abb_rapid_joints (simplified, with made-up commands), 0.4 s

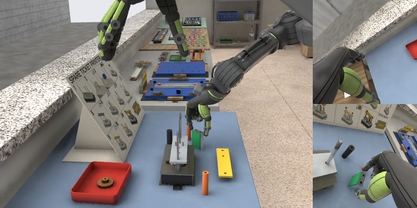R joints 100 74 -120 117 44 -76 103, 439 -416 65, -1 0 -100, 67 -75 0, 31, tips 15 15 125, 15 78 125, 6 44 75, -10 40 66, -21 39 60. L joints 111 20 -73 79 -107 98 -125, 550 66 410, 0 0 -100, -100 0 0, 96, tips 15 12 123, 21 -106 124, 4 -106 125, -13 -107 122, -28 -104 102. Torso joints 415. Base. Camera 503 619 513, 6 -94 -33, -100 -5 -3
T_ROB_R: MoveAbsJ [99.8,74.4,-119.7,117.0,44.5,-75.9,102.6], v10, fine, tool0;
T_ROB_R: g_MoveTo 31.0;
T_ROB_R: Set_thumb [14.9,14.8,124.5];
T_ROB_R: Set_index [15.1,78.0,125.2];
T_ROB_R: Set_middle [6.1,43.5,74.5];
T_ROB_R: Set_ring [-9.7,40.3,65.6];
T_ROB_R: Set_little [-21.4,39.1,60.0];
T_ROB_L: MoveAbsJ [111.2,20.3,-72.8,79.3,-106.8,98.3,-124.6], v10, fine, tool0;
T_ROB_L: g_MoveTo 96.0;
T_ROB_L: Set_thumb [15.1,12.0,123.1];
T_ROB_L: Set_index [21.1,-105.6,124.2];
T_ROB_L: Set_middle [4.0,-106.2,125.3];
T_ROB_L: Set_ring [-12.6,-106.9,121.5];
T_ROB_L: Set_little [-28.2,-104.4,102.2];
Set_torso [414.8];
Set_base [0.0,0.0,0.0];

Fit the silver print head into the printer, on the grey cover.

T_ROB_R: MoveAbsJ [97.6,73.7,-120.2,116.4,42.1,-74.4,104.4], v40, fine, tool0;
T_ROB_R: Set_thumb [15.1,14.9,124.1];
T_ROB_R: Set_index [15.2,78.2,125.2];
T_ROB_R: Set_middle [6.8,43.6,74.2];
T_ROB_R: Set_ring [-9.7,40.3,65.5];
T_ROB_R: Set_little [-21.1,38.4,59.5];
Set_base [-0.1,0.0,0.0];
